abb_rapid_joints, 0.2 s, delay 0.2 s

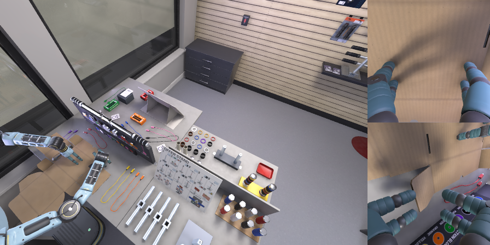R joints 59 23 -63 57 88 -65 -59, 597 -74 835, 9 56 -82, 14 81 57, 36, tips 19 -26 110, 19 27 111, -19 26 111, -19 -27 112. L joints 73 35 -97 87 76 -72 -34, 486 143 794, 0 0 -100, 0 100 0, 112, tips 19 67 131, 19 -66 131, -19 -66 131, -19 68 130. Torso joints 694. Base. Camera 481 -838 1930, 53 31 -79, 53 -85 3
T_ROB_R: MoveAbsJ [58.5,22.7,-62.7,57.3,87.6,-65.4,-58.9], vmax, fine, tool0;
T_ROB_R: g_MoveTo 35.9;
T_ROB_R: Set_thumb [18.6,-25.5,109.7];
T_ROB_R: Set_index [18.6,26.5,110.9];
T_ROB_R: Set_middle [-18.6,26.1,111.0];
T_ROB_R: Set_ring [-18.6,-26.6,111.5];
T_ROB_L: MoveAbsJ [73.3,34.7,-97.3,87.4,76.5,-72.5,-34.4], vmax, fine, tool0;
T_ROB_L: g_MoveTo 111.7;
T_ROB_L: Set_thumb [18.8,67.5,130.8];
T_ROB_L: Set_index [18.6,-65.7,131.3];
T_ROB_L: Set_middle [-18.6,-65.7,130.7];
T_ROB_L: Set_ring [-18.6,67.6,130.5];
Set_torso [694.0];
Set_base [0.0,0.0,0.0];

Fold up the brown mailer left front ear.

T_ROB_R: MoveAbsJ [62.2,16.9,-67.3,61.3,79.2,-63.9,-55.4], vmax, fine, tool0;
T_ROB_R: g_MoveTo 36.6;
T_ROB_R: Set_thumb [18.6,-26.7,110.8];
T_ROB_R: Set_index [18.6,26.6,111.5];
T_ROB_R: Set_middle [-18.6,26.4,111.1];
T_ROB_R: Set_ring [-18.6,-26.7,111.3];
T_ROB_L: MoveAbsJ [72.5,33.6,-97.9,85.8,75.9,-71.8,-34.8], vmax, fine, tool0;
T_ROB_L: g_MoveTo 102.1;
T_ROB_L: Set_thumb [18.2,62.9,132.6];
T_ROB_L: Set_index [18.6,-65.5,131.6];
T_ROB_L: Set_middle [-18.6,-65.9,130.6];
T_ROB_L: Set_ring [-18.6,62.5,132.3];
Set_torso [692.6];
Set_base [0.0,0.1,0.0];
